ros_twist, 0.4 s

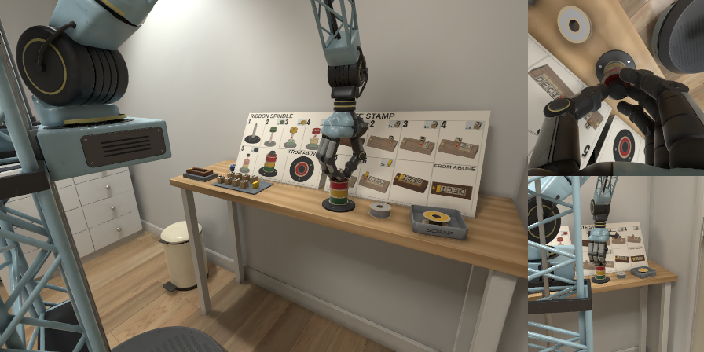R 624 -235 112, -3 2 -100, -87 48 4, 26, tips 0 -22 175, 30 14 175, 0 26 178, -30 13 175. Base. Camera -14 -654 347, 60 74 -31, 76 -65 -6

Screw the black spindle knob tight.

twist: {linear: {x: -0.002, y: -0.003, z: -0.001}, angular: {x: 0.00, y: 0.00, z: -1.95}}
gripper: {position: 0.011}
thumb: {thumb_x: 0.000, thumb_y: -0.003, thumb_z: 0.002}
index: {index_x: 0.000, index_y: 0.000, index_z: 0.000}
middle: {middle_x: 0.000, middle_y: -0.004, middle_z: 0.000}
ring: {ring_x: 0.000, ring_y: 0.000, ring_z: 0.000}
cmd_vel: {linear: {x: 0.000, y: 0.000}, angular: {z: 0.000}}
